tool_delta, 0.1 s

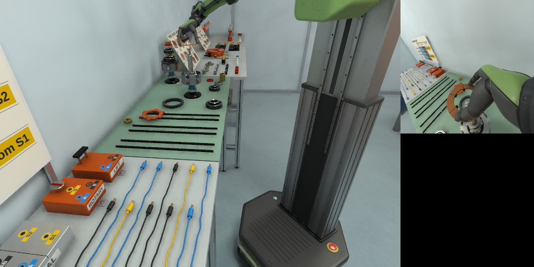R -69 216 1281, 16 69 -70, -97 0 -23, 52, tips 16 2 125, 14 92 125, 6 45 63, -10 43 56. Base. Camera 1303, -2 51 86, 100 4 0

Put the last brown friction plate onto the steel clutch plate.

R499499502500500500485t502544493i505455493m500500500r500500500 B500500500
